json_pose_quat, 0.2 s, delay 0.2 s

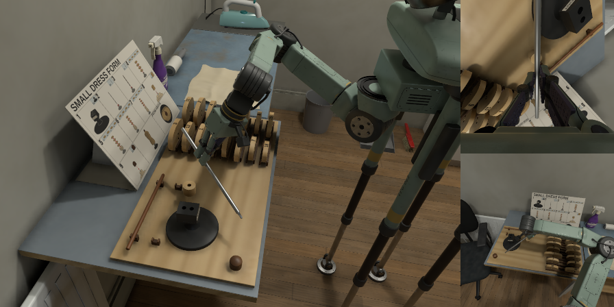R 687 185 147, 44 4 -90, 67 65 36, 9. Base. Camera 590 875 756, 3 -76 -65, -100 -8 4
{"arm": {"position": [0.687, 0.185, 0.147], "rotation": [0.195, 0.402, 0.888, 0.112], "gripper": 0.009}, "base": [0.000, 0.000, 0.000]}

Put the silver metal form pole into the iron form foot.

{"arm": {"position": [0.684, 0.212, 0.174], "rotation": [0.242, 0.567, 0.755, 0.224], "gripper": 0.000}}
